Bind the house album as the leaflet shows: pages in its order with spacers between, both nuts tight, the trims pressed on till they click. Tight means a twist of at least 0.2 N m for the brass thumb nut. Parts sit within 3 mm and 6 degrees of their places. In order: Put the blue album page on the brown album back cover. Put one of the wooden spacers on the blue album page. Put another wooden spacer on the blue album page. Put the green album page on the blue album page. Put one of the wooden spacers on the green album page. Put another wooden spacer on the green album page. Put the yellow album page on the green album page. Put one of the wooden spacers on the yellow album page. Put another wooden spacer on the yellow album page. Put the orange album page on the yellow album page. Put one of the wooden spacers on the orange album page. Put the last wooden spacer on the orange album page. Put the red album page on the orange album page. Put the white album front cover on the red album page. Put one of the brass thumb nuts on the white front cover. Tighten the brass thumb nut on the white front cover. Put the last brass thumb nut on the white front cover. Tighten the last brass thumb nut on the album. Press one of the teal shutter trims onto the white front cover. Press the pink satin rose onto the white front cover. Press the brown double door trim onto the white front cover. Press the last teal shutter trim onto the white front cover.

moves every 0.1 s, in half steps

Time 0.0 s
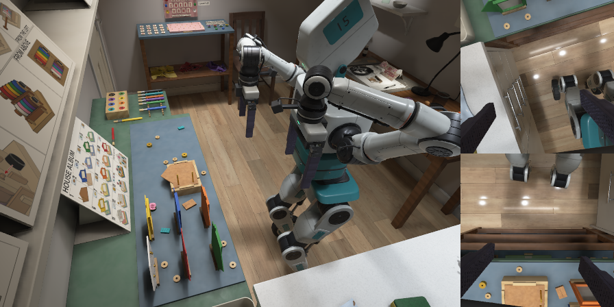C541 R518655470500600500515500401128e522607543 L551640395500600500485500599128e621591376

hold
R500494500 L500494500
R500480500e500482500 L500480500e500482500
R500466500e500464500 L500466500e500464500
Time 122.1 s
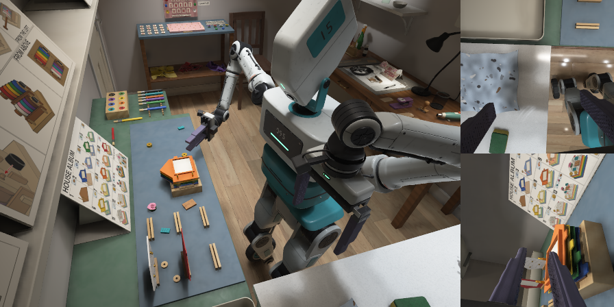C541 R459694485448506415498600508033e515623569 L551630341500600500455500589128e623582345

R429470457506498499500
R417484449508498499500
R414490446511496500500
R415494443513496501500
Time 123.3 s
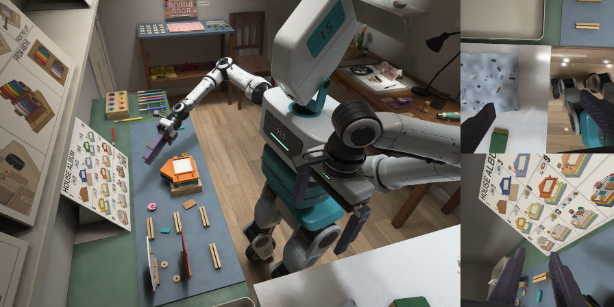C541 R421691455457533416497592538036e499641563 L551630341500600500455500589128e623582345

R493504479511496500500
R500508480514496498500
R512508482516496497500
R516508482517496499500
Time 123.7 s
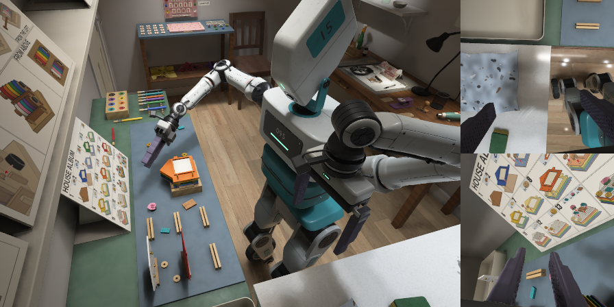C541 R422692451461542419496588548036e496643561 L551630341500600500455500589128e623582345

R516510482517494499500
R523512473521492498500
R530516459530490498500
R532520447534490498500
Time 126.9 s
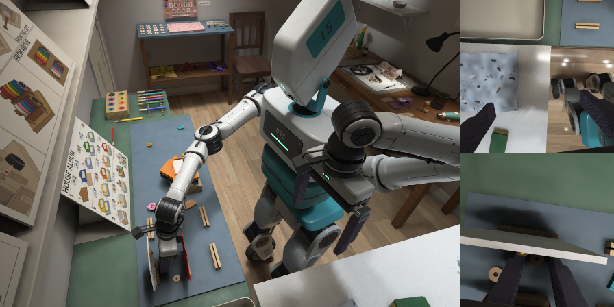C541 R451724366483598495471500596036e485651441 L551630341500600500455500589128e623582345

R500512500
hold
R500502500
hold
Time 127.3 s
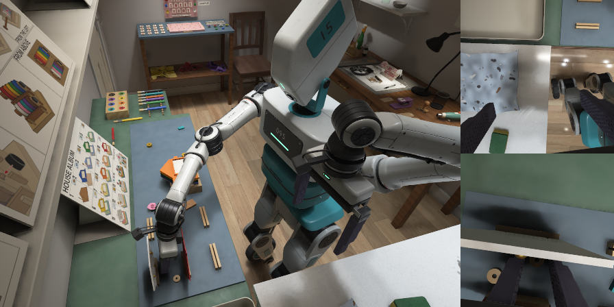C541 R451725366483598495471500596036e486651441 L551630341500600500455500589128e623582345

hold
R502500499500500500464
hold
hold
hold
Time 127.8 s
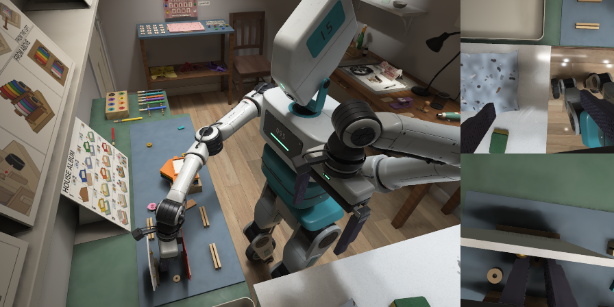C541 R451725366483598495471500596021e486651441 L551630341500600500455500589128e623582345

hold
hold
R500496500
R500486500
R500472504500498500500
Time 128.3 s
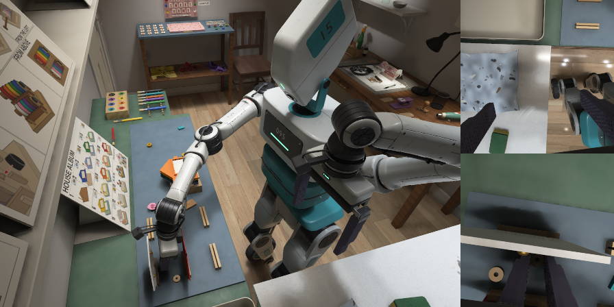C541 R451723366483598495471500596021e485651441 L551630341500600500455500589128e623582345

R501452513500496500500
R504436524500490500500
R507428543500482500500
R511424556500476500500
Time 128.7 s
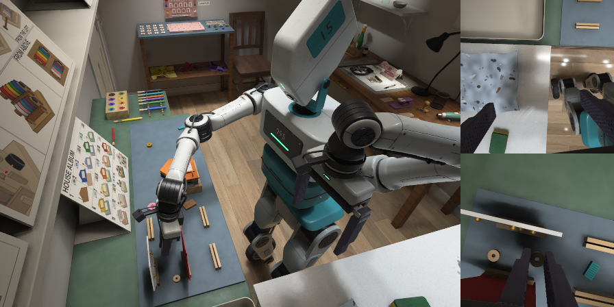C541 R452708373482598492461500592021e476646450 L551630341500600500455500589128e623582345

R512426564501472497500
R515438570503468497500
R517458575504466498500
R516478578502466499500e468492583
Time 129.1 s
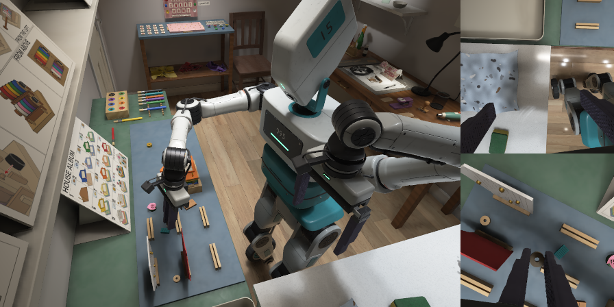C541 R456696389485598489440500580021e466641468 L551630341500600500455500589128e623582345

R515490581501464497500e474496585
R516496582503464497500
R516498582502464499500
R517498580502462499500
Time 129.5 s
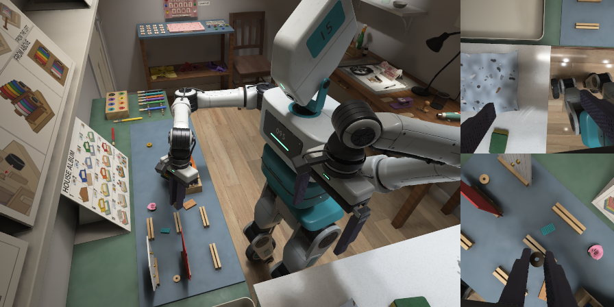C541 R459695407488598485420499560021e461641488 L551630341500600500455500589128e623582345

R518498582501462497500
R516500582503464497500
R516500582502464499500
R515498581502462499500
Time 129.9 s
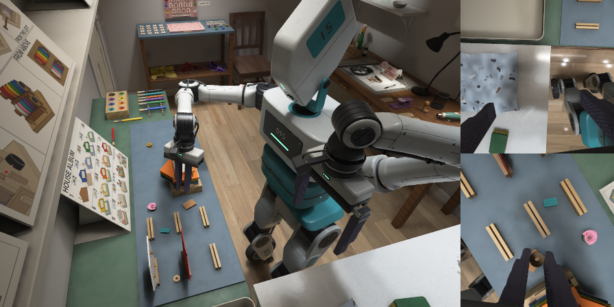C541 R463694425493598483407499536021e462642508 L551630341500600500455500589128e623582345

R515498581502464499500
R515498581502464499500
R518500582502464499500
R515502574501466497500
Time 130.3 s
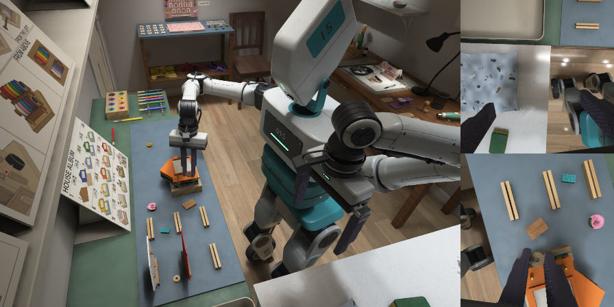C541 R466694443498598482400499509021e467642527 L551630341500600500455500589128e623582345

R512508558501474497500
R508512540502482499500
R504512520502490499500
R501508506
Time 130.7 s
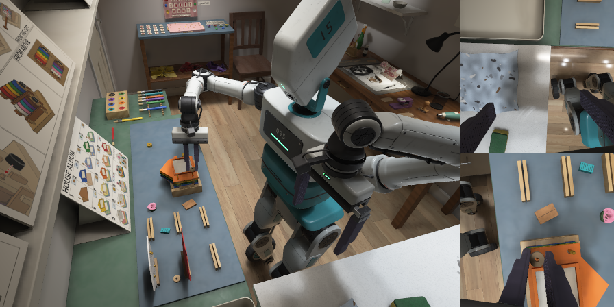C541 R468696450501598482400500496021e472643536 L551630341500600500455500589128e623582345

hold
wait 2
R498502501
R498506501
R500512500
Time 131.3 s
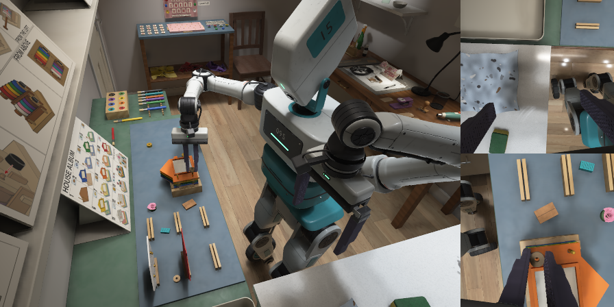C541 R467697450501598482400500497021e472643536 L551630341500600500455500589128e623582345

R500514500
R500512500
R500510500
R500508500
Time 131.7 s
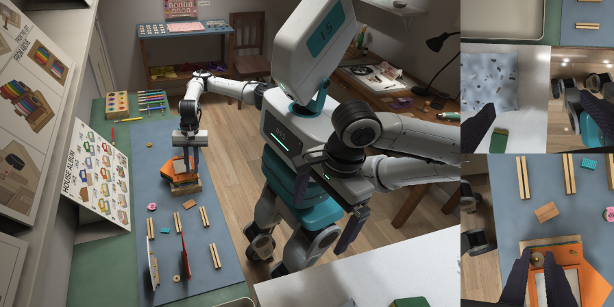C541 R467700450501598482400500497021e472645537 L551630341500600500455500589128e623582345

R498506501
hold
hold
hold
R500506500
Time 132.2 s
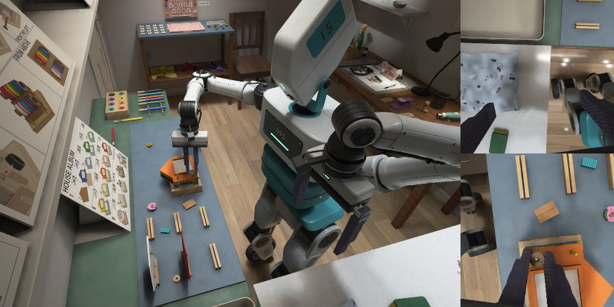C541 R467701450501598482400500497021e473645537 L551630341500600500455500589128e623582345

R500512500
R500518500
R500520500
R500514500
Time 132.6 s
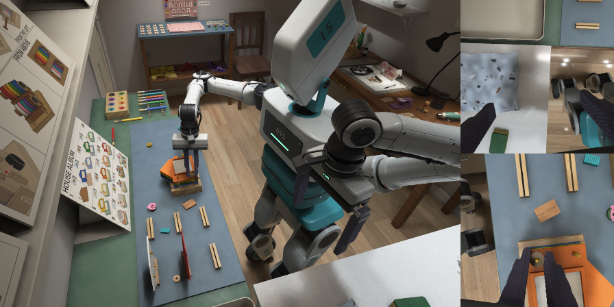C541 R467704451501598482400500497021e473646537 L551630341500600500455500589128e623582345

R500508500
hold
hold
hold
R500500500501500502514
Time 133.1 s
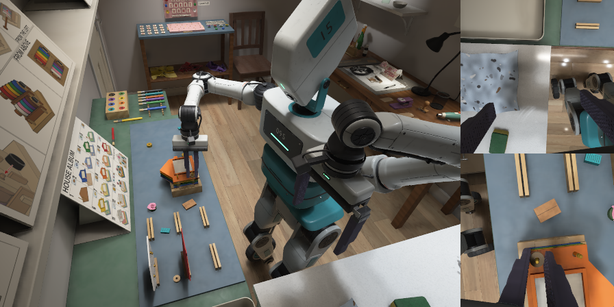C541 R467705451501598482400500497021e473646537 L551630341500600500455500589128e623582345

hold
hold
hold
hold
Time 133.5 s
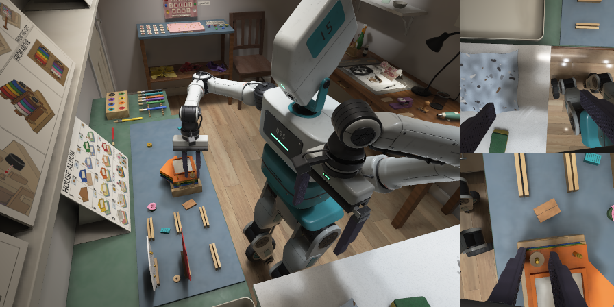C541 R467705451500598483400499497035e473646537 L551630341500600500455500589128e623582345

hold
R500496500
R500486500
R500474500
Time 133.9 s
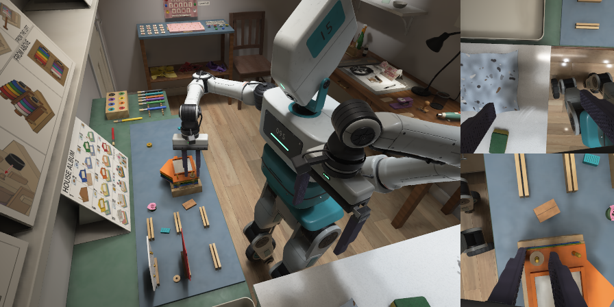C541 R467703451500598483400499497035e473646537 L551630341500600500455500589128e623582345

R502460499
R502460499e496480495
R500470500
R498482501
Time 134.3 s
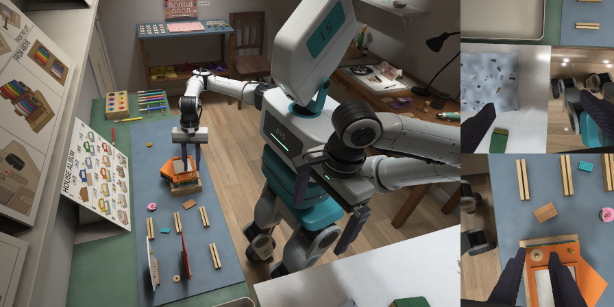C541 R467695450500598482400499497035e472643536 L551630341500600500455500589128e623582345

R500494500
hold
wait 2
L502500499 B500500502
R499500503499502498500 L504500498 B500500504
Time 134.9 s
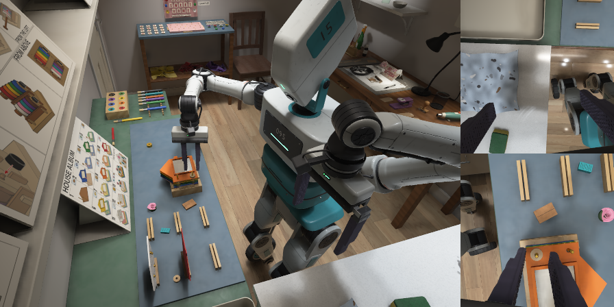C541 R467695450500598483400499497035e472642536 L551630341500600500454500589128e624583345

R501500506 L506500499500498500500 B500500507
R499500509500502500500 L508500499 B500500509
R500500511 L508500499500498500500 B500500512
R501500513500504500500 L508500499500498500500 B500500514
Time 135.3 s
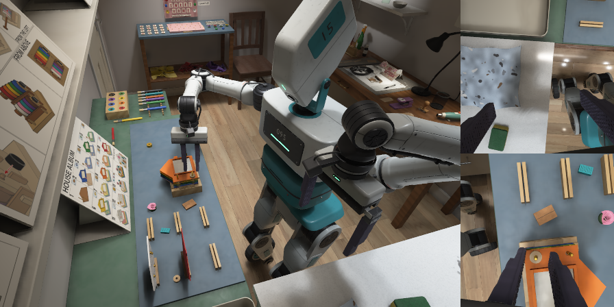C541 R467695449501598482400500495035e470642535 L556630340500600500451500587128e628583346

R501500517500506500500 L508500499500498500500 B500500517
R501500522502506499500 L508500499500498500500 B500500518
R501500523502506499500 L506500498500498500500 B500500520
R500500526500506500500 L506500498 B500500521
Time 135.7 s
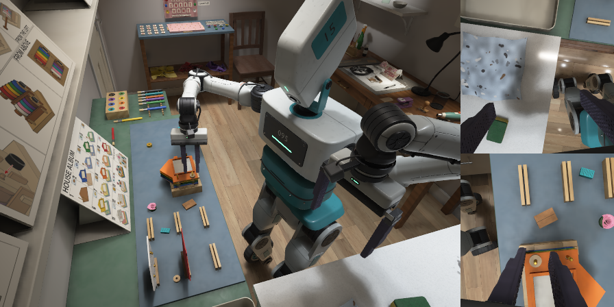C541 R467695447501599483400500494035e468642533 L563630339500600500445500583128e635584349

R499500529500508500500 L504500500500498500500 B500500522
R500500530500508500500 L504500500 B500500522
R499500533500508500500 B500500522
R499500533500508500500 B500500522
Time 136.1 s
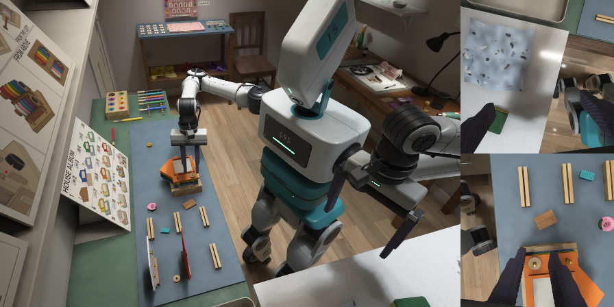C541 R467695447501598483400500493035e467641533 L572630338500600500438500579128e642585353

R501500532500508500500 B500500522
R501500532500508500500 B500500521
R501500532500508500500 L498500501 B500500519
R500500530500508500500 L496500500 B500500518
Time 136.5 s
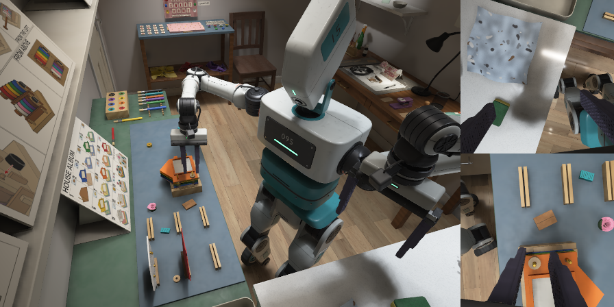C541 R467695447501598482400500493035e467640533 L579630338500600500433500575128e648585358

R499500529502508499500 L496500500500502500500 B500500516
R500500526502508499500 L496500500 B500500514
R500500524500506500500 L494500501 B500500512
R501500522500506500500 L492500501500502500500 B500500510
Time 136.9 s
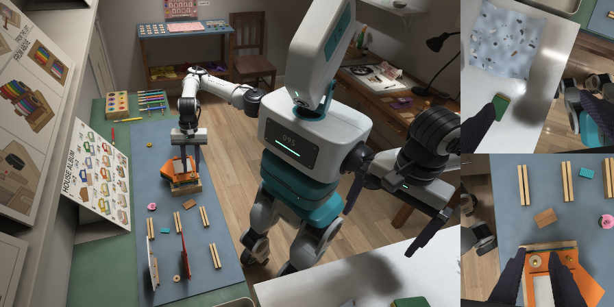C541 R467695448501598483400500494035e467639534 L583630338500600500431500572128e651584361

R501500517 L491500499 B500500507
R500500515500504500500 L490500498500502500500 B500500504
R501500513 L491500499500504500500
R499500509500502500500 L492500501
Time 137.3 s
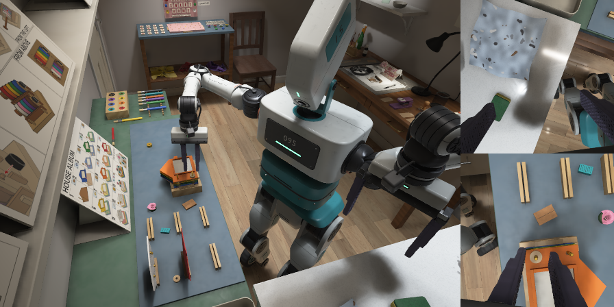C541 R467695450501598483400500496035e469638536 L582630338500600500431500573128e651583361

R499500507500502500500 L491500499
L496500500
hold
hold
